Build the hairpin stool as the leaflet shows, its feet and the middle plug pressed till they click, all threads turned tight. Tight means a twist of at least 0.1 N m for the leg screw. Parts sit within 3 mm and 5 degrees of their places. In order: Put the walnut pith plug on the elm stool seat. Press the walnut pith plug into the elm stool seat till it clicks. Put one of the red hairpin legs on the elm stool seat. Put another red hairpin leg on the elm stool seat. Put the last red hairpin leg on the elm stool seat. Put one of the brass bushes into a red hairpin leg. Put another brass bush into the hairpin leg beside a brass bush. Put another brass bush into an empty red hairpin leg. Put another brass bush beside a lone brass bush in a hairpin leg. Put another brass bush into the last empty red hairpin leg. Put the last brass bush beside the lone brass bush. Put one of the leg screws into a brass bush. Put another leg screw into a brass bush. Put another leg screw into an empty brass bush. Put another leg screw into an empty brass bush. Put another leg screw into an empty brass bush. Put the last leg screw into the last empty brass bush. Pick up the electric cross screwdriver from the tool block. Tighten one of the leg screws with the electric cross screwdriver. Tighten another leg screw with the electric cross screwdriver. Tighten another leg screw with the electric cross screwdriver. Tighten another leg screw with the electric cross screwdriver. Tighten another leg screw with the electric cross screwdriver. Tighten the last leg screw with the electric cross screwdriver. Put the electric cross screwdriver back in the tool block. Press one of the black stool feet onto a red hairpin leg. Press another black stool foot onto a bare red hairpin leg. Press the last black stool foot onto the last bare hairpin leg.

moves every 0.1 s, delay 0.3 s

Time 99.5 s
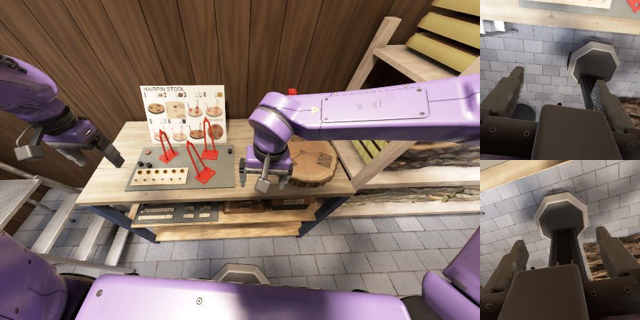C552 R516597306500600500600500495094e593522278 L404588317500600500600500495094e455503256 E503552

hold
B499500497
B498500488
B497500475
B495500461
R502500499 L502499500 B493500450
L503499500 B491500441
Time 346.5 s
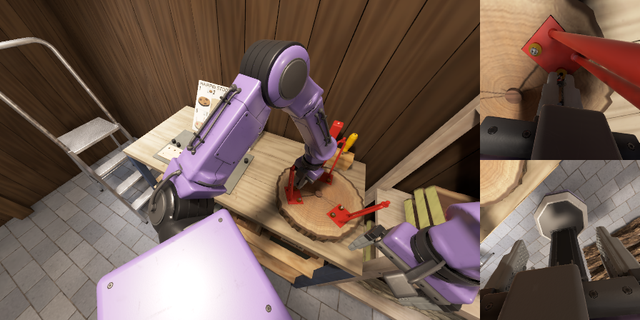C549 R572598262500600500554500416094e593524183 L562644341494600496440500580010e515525321 E558549

L500504499
hold
L500501500
hold
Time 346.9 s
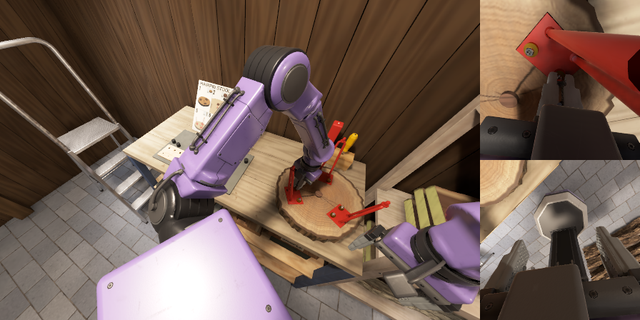C549 R572598262500600500554500416094e593523183 L562647341494600496440500580010e516527322 E558549

hold
L500500500
hold
L500502500
L500504500
L500505500
L500505500
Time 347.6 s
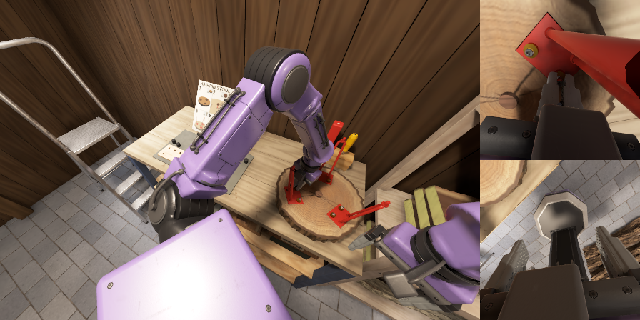C549 R572598262500600500554500416094e593523183 L562648341494600496440500580010e516528322 E558549

L500504500
L500504500
L500503500e498503505
L500503500e497503507
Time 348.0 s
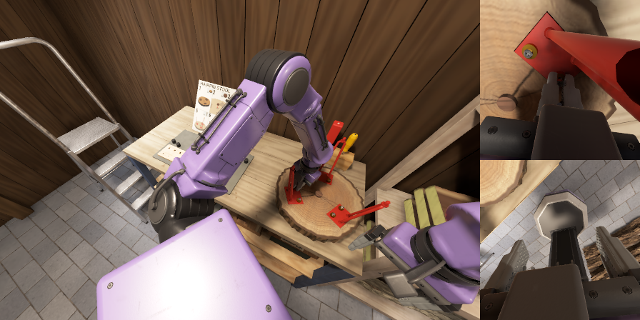C549 R572598262500600500554500416094e593523183 L562649341494600496440500580010e517529322 E558549

hold
hold
hold
hold
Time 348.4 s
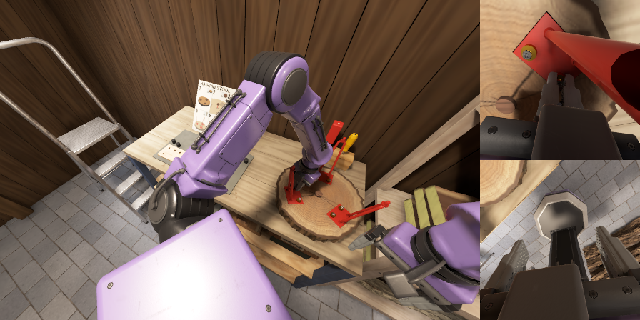C549 R572598262500600500554500416094e593523183 L562650342494600496440500580010e517530324 E558549

L500501500500500500515
hold
hold
hold
L499491500
